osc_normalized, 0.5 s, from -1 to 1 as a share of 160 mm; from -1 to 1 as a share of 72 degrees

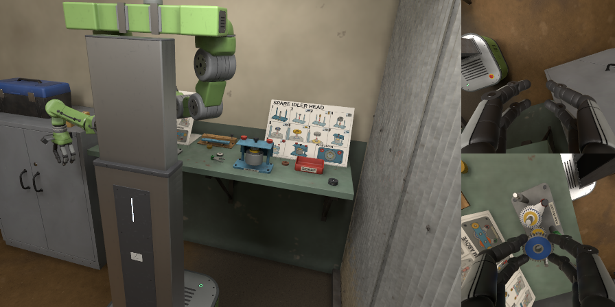R 402 209 145, -1 -1 -100, -94 35 0, 31, tips 18 -23 146, 18 23 146, -18 24 146, -18 -23 146. L 146 572 -12, 0 0 -100, 34 94 0, 24, tips 19 20 146, 18 -20 147, -18 -20 147, -18 19 147. Base. Camera -989 -559 626, 89 25 -37, 28 -96 4

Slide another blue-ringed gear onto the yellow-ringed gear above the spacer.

[-0.002, -0.002, -0.072, 0.000, 0.000, 0.000, 0.75, 0.000, 0.000, 0.000, 0.000, 0.000, 0.000, 0.000, 0.000, -0.006, 0.000, 0.000, 0.000, 0.000, 0.000, 0.000, 0.000, 0.000, 0.000, 0.63, 0.000, 0.000, 0.000, 0.000, 0.000, 0.000, 0.000, 0.000, 0.000, 0.000, 0.000, 0.000, 0.000, 0.000, 0.000]
